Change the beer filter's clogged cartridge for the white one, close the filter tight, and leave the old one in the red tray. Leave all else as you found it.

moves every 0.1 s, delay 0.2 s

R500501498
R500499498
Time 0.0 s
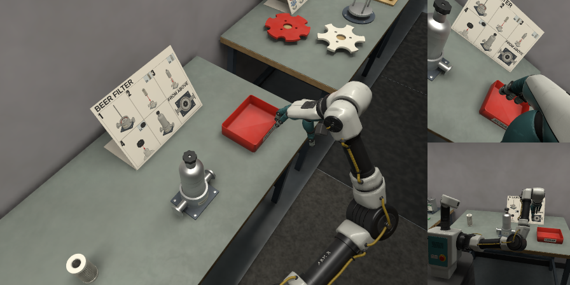C554 R560691396500600500421500562096t515488623i521606624m504606625r487607622l472604602e602702334

R500495498e501492498
R501490497e502489499
R501485497501500501500e503484499
R501482498e504476495
R500477499e505465490
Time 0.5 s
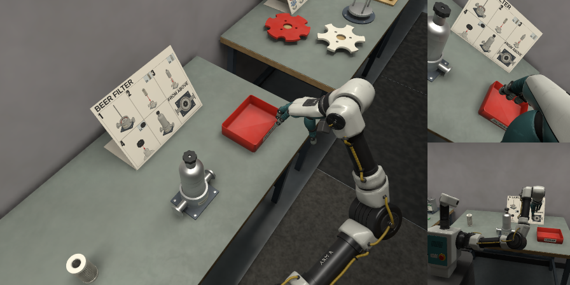C554 R560688396499600500421499562096t515488623i521606624m504606625r487607622l472604602e603699334

R500476498e505464491
R500478498e504469494
R499481499e504473496
R499481499e503473496
R499482499e503476498
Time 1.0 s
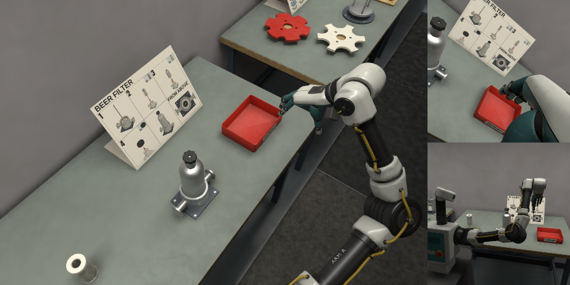C554 R561675395499600501421499562096t515488623i521606624m504606625r487607622l472604602e606684330

R499482499e503476497
R498482500e503475497
R498480499e503472496
R498479499e503471495
R499482499e502474497
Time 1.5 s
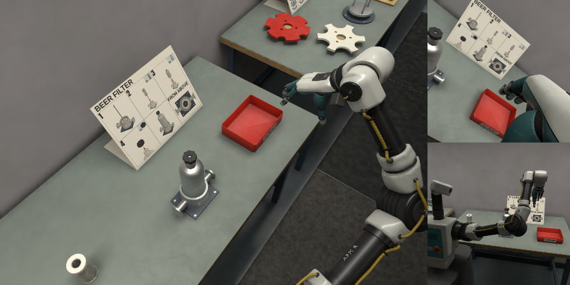C554 R561664396499600501421499562096t515488623i521606624m504606625r487607622l472604602e608670328

R499483500e502476497
R498483500e502476497
R498481499e501473496
R498481499e501474497
R498482500e501474497
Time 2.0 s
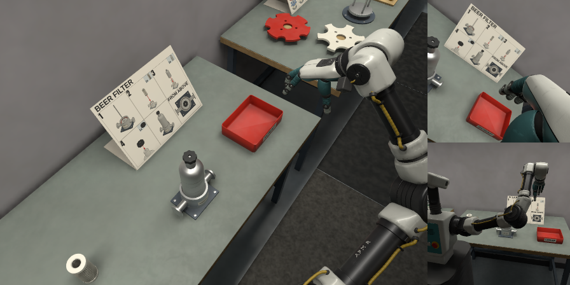C554 R561653396499600501421499562096t515488623i521606624m504606625r487607622l472604602e609656326

R498484500e501476498
R498485500e501478499
R498484499e501478499
R497483499500500499500e500475498
R498481499e500473498
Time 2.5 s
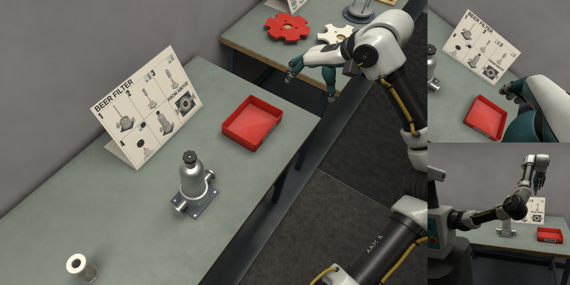C554 R561643396499600501421499562096t515488623i521606624m504606625r487607622l472604602e610644324

R498481500e500474499
R497482500e500477499
R497485500e501482501
R498489500e502489504
R498494500e501494504
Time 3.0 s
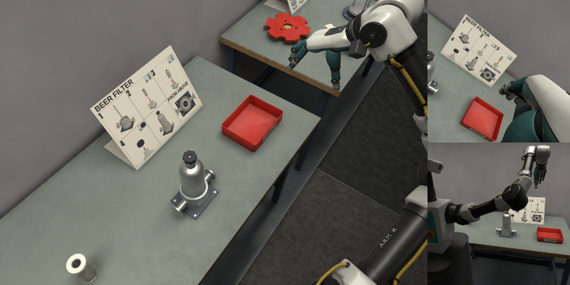C554 R560633396500600501421499562096t515488623i521606624m504606625r487607622l472604602e610630323

hold
hold
hold
hold
hold
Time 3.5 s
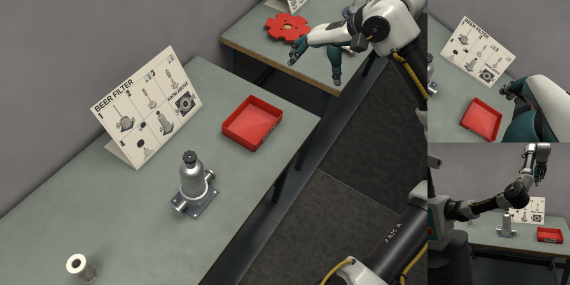C554 R560631396500600500421499562096t515488623i521606624m504606625r487607622l472604602e611628325

hold
Rr500498500
Ri501500500m501500500r500475500l501490505
Ri502500500m502500500r501445484l504460505
Ri502500500r502441459l507438483
Rr502462446l506448456
Rr501488462l503476456
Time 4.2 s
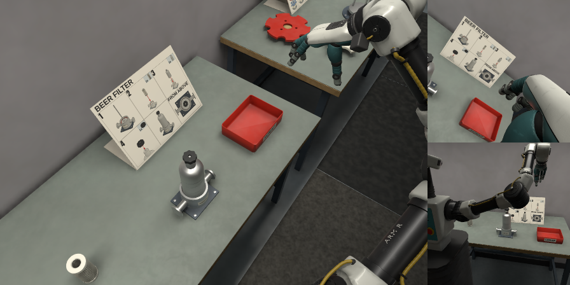C554 R560630396500600501421499562096t515488623i522605624m505606625r488578620l473589609e611628324

Rl500498474
Rl500501494
Rr501500499l501500498
Rl501500498 B497497501
B492493502
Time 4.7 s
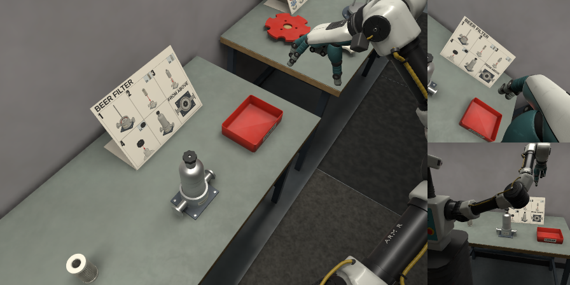C554 R560630396500600501421499562096t515488623i523606624m506606625r489540567l478539562e611628324

B488489503
B483485505
B479480506
B476477507
B474476507
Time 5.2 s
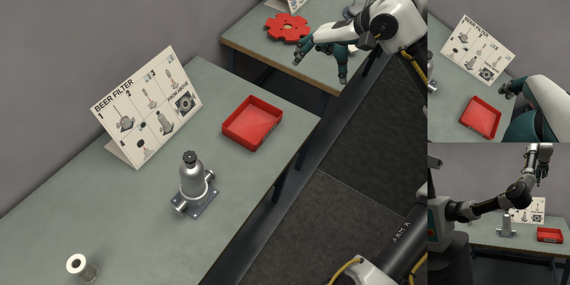C554 R565630397500600500421500561096t515488623i523606624m506606625r490540566l479539560e617628326

B472474508
B472474508
B471473508
B473475507
B475476507
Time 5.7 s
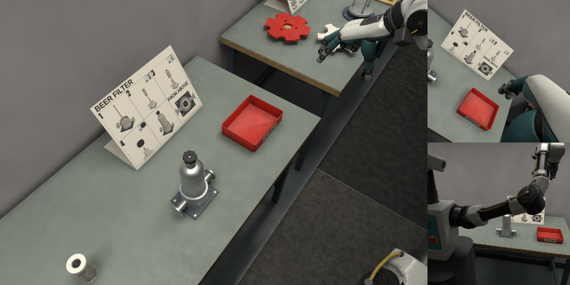C554 R580630400500600501419499559096t515488623i523606624m506606625r490540566l479539560e634628330

B478479507
B481483506
B485487504
B490490502
B495495501
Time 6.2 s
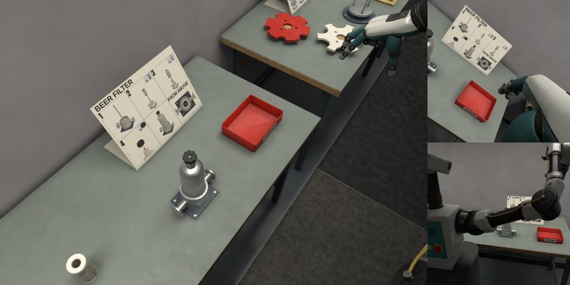C554 R594631403499600500418499557096t515488623i523606624m506606625r490540566l479539560e649628334

hold
hold
hold
hold
hold
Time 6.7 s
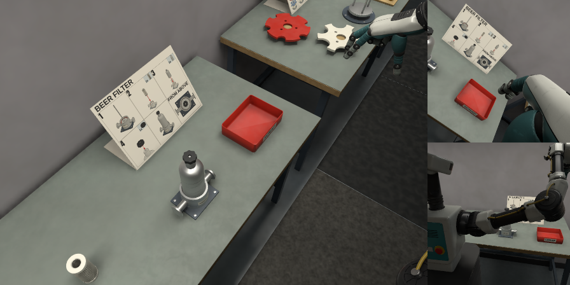C554 R596630403500600501417500556096t515488623i523606624m506606625r490540566l479539560e652628335

hold
R500501498
R500503499500501501500
R501506502499502501500
R501508504499503501500
